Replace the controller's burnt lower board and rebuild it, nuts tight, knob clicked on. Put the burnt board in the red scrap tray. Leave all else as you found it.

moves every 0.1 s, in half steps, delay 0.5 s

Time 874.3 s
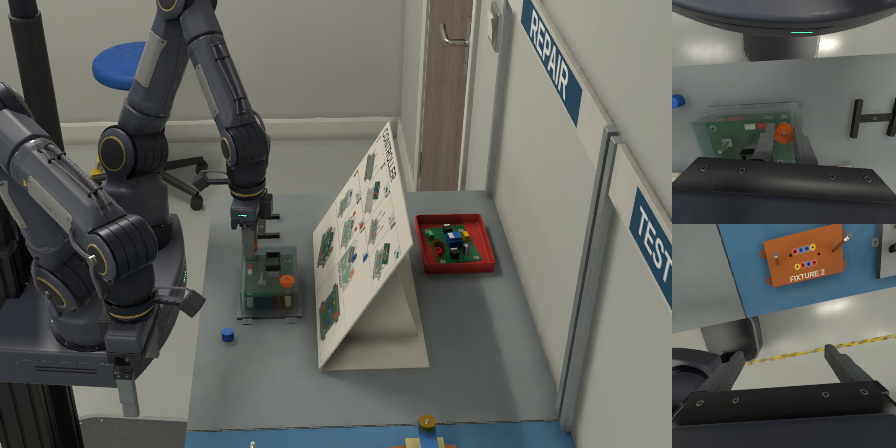C533 R433733508500600500492500400110e380658563 L461769640500600500507500600024e432661694

hold
hold
hold
hold
hold
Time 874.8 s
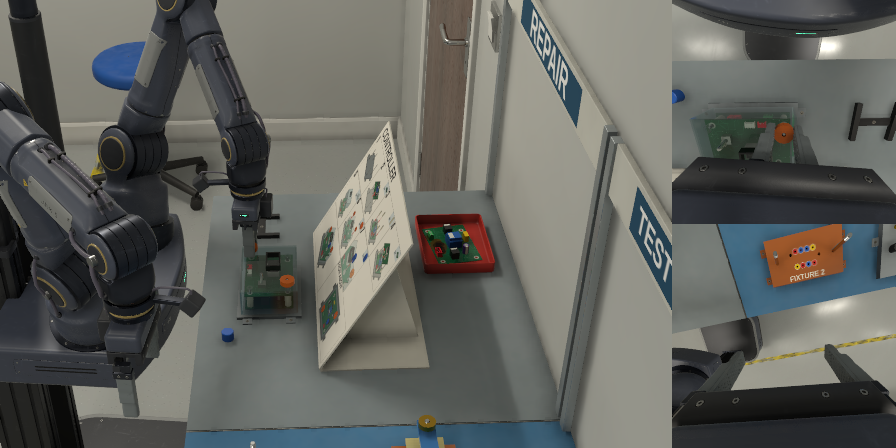C533 R433733508500600500492500400110e380658563 L461769640500600500505500600024e432661694

hold
L497478503
L497458500500494500495
L495458485500456500500
L493470466500414500500
L489480449500394500500
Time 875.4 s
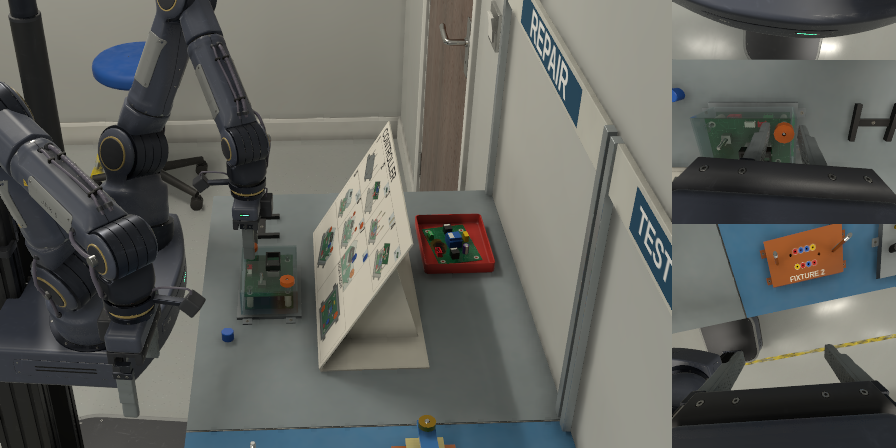C533 R433733508500600500492500400110e380658563 L461769640500600500505500600038e431661694

L488488440500390500500
L486494435500390500500
L487496434500390500500
L487498431499388499500e486500433
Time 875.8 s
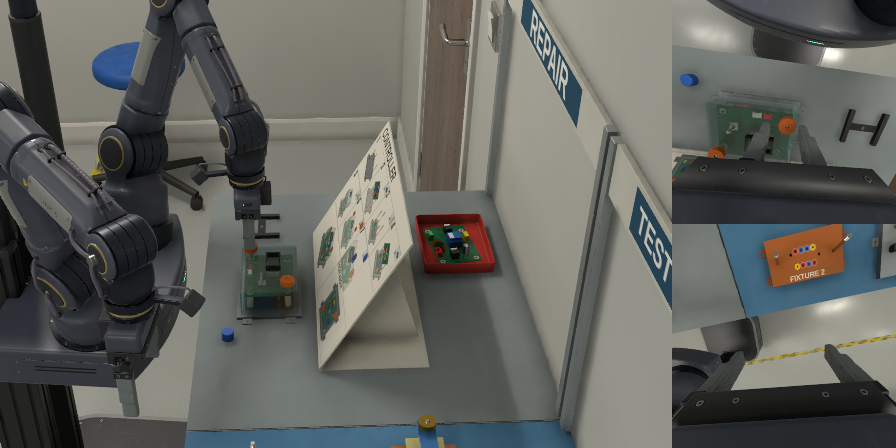C533 R433733508500600500492500400110e380658563 L460761637500600500473500596033e428660693

L486500433499390499500e482502431
L486502435499392501500e482504431
L487506437499390501500
L487512437500392500500
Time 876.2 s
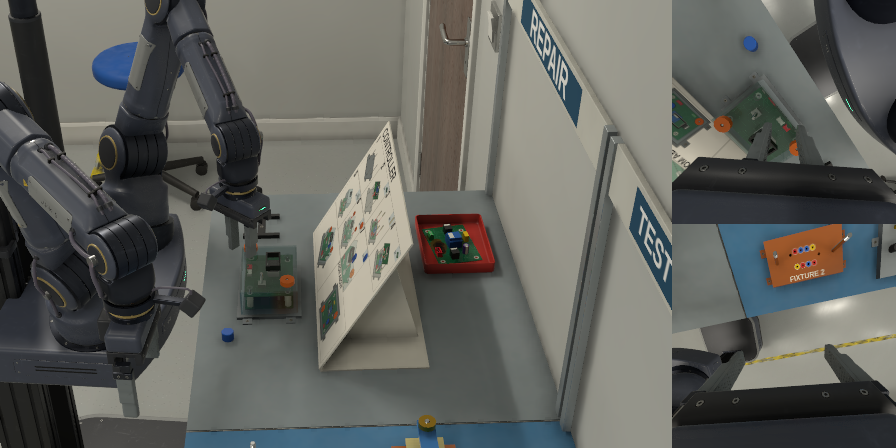C533 R433733508500600500492500400110e380658563 L458759623500600500411500546033e427659682

L487518437499390499500
L489530447499392499500
L491540459500390500500
L493550472499388501500
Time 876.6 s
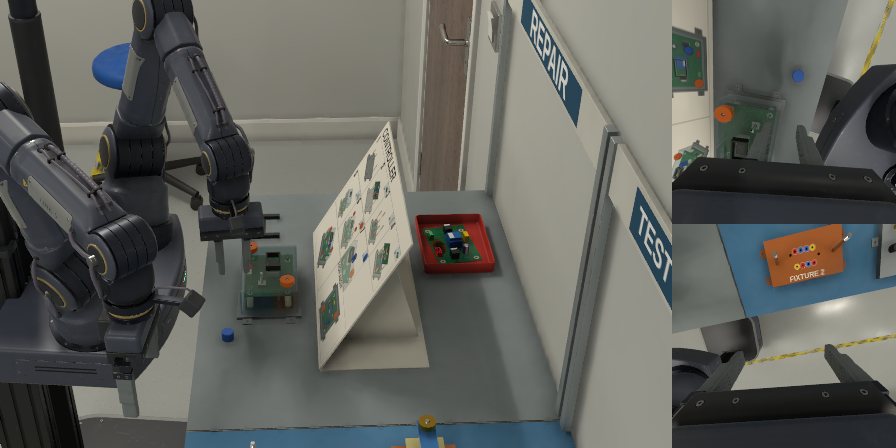C533 R433733508500600500492500400110e380658563 L455760608500600500406500467033e423660667

L497554486497392500500
L498548493499392499500e468526446
L498536496500396500500e465524452
L497518497500434500500
